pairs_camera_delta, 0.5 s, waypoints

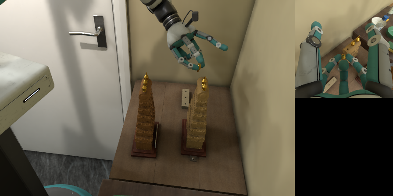R 166 -110 798, 51 85 -10, -75 50 42, 68, tips 0 -93 146, 86 -28 147, 8 9 147, 12 -17 93, -13 -4 147. Base. Camera 753, 0 -74 -67

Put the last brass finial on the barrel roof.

position x=-5 y=+3 z=-17 rotation rx=-0.6 ry=+1.2 rz=+1.1 grip=-14 thumb thumb_x=+0 thumb_y=+1 thumb_z=+0 index index_x=-1 index_y=+0 index_z=+0 middle middle_x=-8 middle_y=-7 middle_z=-6 ring ring_x=+0 ring_y=+0 ring_z=+0 little little_x=+9 little_y=+5 little_z=-5
